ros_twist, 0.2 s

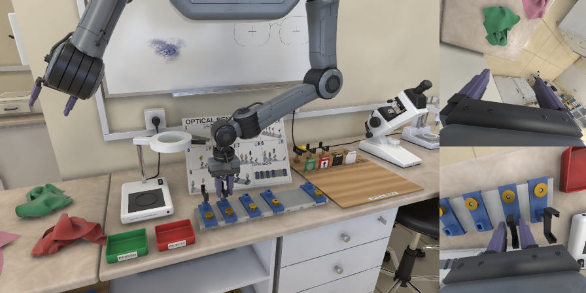R -19 27 83, -1 0 -100, -15 99 0, 28. L 191 592 351, 0 57 -82, -48 72 50, 94. Base. Camera -766 142 562, 91 -13 -39, -14 -99 -2

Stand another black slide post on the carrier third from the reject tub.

right_twist: {linear: {x: 0.000, y: 0.000, z: 0.056}, angular: {x: 0.00, y: 0.00, z: 0.00}}
right_gripper: {position: 0.028}
left_twist: {linear: {x: 0.000, y: 0.000, z: 0.000}, angular: {x: 0.00, y: 0.00, z: 0.00}}
left_gripper: {position: 0.094}
cmd_vel: {linear: {x: 0.000, y: 0.000}, angular: {z: 0.00}}
